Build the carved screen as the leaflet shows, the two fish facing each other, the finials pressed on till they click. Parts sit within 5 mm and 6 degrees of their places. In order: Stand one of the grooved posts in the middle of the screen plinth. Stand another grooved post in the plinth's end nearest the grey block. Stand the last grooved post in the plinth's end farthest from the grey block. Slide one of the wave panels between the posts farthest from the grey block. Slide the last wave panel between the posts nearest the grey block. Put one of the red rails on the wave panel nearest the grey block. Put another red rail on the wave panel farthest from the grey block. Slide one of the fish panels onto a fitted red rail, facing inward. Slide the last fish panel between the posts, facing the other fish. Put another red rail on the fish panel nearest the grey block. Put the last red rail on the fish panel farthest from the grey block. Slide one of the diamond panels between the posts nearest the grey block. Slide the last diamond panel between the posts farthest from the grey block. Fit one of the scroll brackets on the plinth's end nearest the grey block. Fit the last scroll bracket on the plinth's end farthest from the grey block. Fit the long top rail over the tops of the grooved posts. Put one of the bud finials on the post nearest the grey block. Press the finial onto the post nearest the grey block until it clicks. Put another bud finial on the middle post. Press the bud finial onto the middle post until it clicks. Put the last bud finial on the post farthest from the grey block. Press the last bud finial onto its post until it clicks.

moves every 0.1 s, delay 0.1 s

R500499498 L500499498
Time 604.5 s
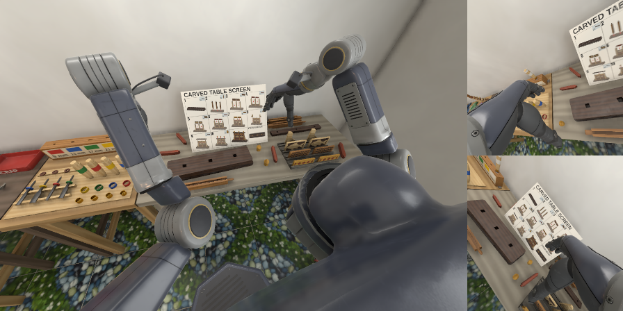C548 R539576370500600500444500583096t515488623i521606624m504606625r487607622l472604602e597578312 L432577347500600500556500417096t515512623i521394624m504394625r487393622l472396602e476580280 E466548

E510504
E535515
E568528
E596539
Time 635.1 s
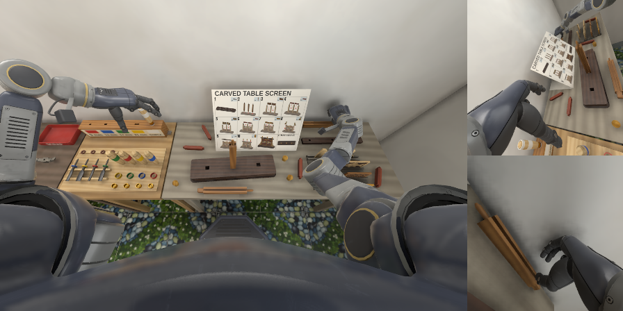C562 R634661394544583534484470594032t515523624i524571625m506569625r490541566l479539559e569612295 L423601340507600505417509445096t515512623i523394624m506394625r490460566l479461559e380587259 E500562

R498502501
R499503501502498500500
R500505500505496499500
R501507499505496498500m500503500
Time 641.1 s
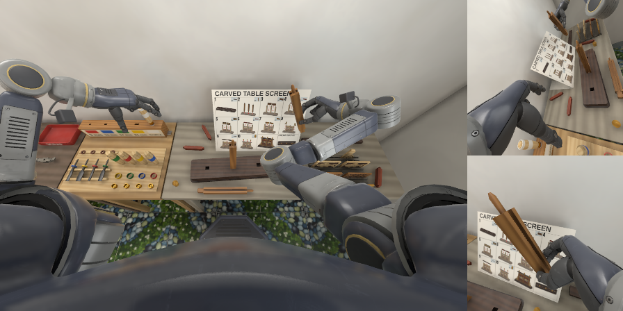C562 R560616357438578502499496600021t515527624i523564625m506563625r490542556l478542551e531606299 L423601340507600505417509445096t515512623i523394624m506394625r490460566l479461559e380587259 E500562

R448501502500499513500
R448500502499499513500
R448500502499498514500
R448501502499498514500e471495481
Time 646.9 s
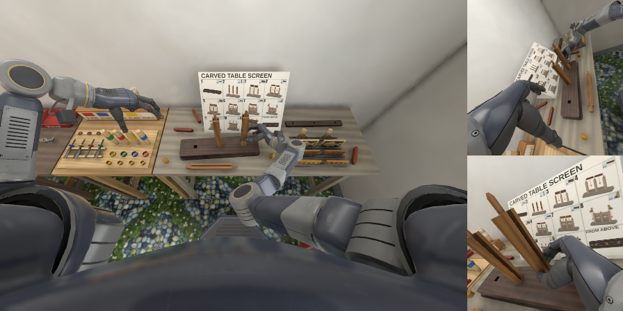C562 R514652360412547506504495600021t515528624i523564625m507564625r490543556l478542551e512613274 L423601340507600505417509445096t515512623i523394624m506394625r490460566l479461559e381587259 E500562

R501506499
hold
hold
hold
Rt501508498i500497499m500496499 L510513496501494504500t500492501i500511501m500508500
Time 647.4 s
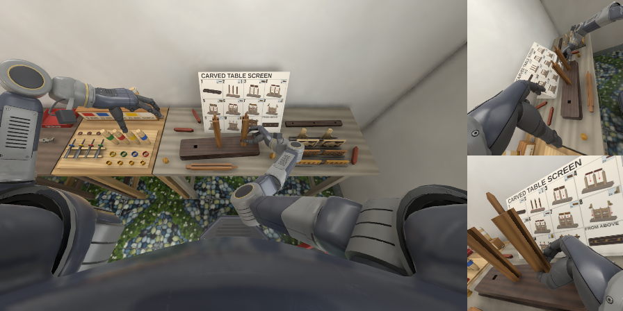C562 R514654360412547506504495600021t515528624i523564625m507564625r490543556l478542551e513613274 L423601340507600505417509445096t515512623i523394624m506394625r490460566l479461559e381587259 E500562

Rt500499500i500499500m500499500 L520527494503487508500t500488501i500515501m500512500
Rt500499500i500501500m500501500 L524532493504485510500t500487501i501513500m500512500
R504497499t500498500i500503500m500503500 L524532493504485510500t500488500i501511500m500512500
R517490498t500497500i500504500m500504500 L524532494504485509500t500487500i500512500m500512500e509516493
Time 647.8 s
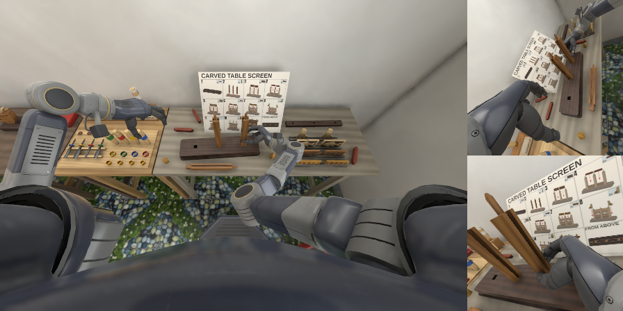C562 R514654360412547506504495600025t514525624i524565625m507565626r490543556l478542551e513613275 L431613338494599509428502431075t515499624i524410625m506407625r490460566l479461559e384594253 E500562

R532482497t500494500i500507500m500508500r500499502l500499501 L524531494504485509500t500488500i500512500m500512500
R537480496500499499500t500496500i500506500r500499504l500500503e514501516 L523531494504485510500t500488500i500512500m500512500
R534480495501497497500t501498500l500499503e515500516 L524532494504485510500t500490500i500505500m500512500
R529479494504494494500r500499506l501498506e515502514 L523532494504485510500t500492500i500505500m500505500
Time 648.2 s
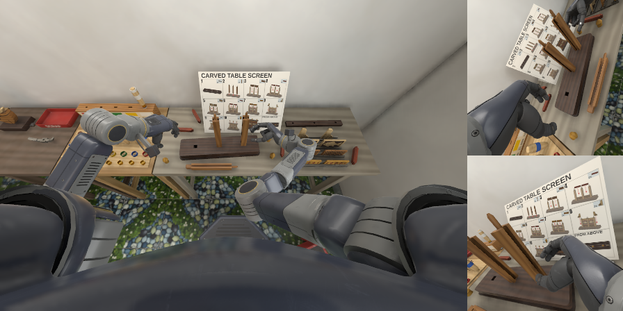C562 R525647359412548506504495600036t514521624i524572625m507572626r490542558l478541552e516614278 L439625336481597511443498418048t515485624i524424625m506421625r490460566l479461559e388600253 E500562

R525479492506491491500e516503512 L522532495504485510500t500498500m500504500
R523478491506490489500r500499505l500500503 L522531495504484510500t500501500i500501500m500501500
R522477491507489488500r500500502l500500502 L522532495504484510500t500494499i499504499m500505499r500500499l500500499
R522477491507489487500r500500502 L522532495504485510500t500498500i500501500m500501500r500500499l500500501
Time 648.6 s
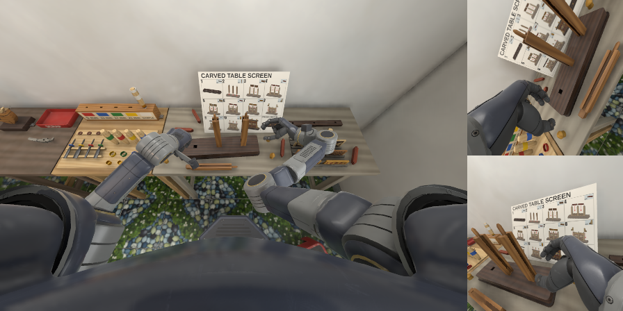C562 R538638356420561499489487599038t515520624i524573625m507574626r490540565l478540558e525615285 L449641333463592509467496406036t515480624i524429625m506428625r490460566l479461559e402614258 E500562

R522478491507489487500 L522532495504485510500t500493499i500504500m500503499l501500500
R522477490508488487500 L522532496504485509500t500501500i500499500m500499500r500500501l500500501
R522477490508488487500 L521530496504486509500
R520478492507489488500e526504506 L516523496503489508500
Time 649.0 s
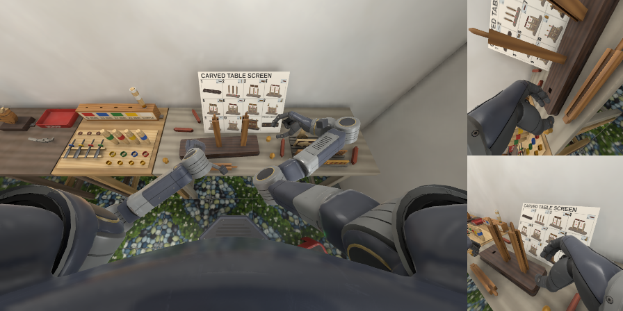C562 R548628351435576494469481593038t515520624i524573625m507574626r490540566l478539559e532614291 L458655331449586504489498401030t515475624i523431625m506430625r490460566l479461560e419623261 E500562

R518480492506490489500e539515492 L511517496502492505500
R517482491506491489500e548518485 L507510497501495503500
R516482491506491489500e550514485 L503504498
R515481491506490490500e550507488
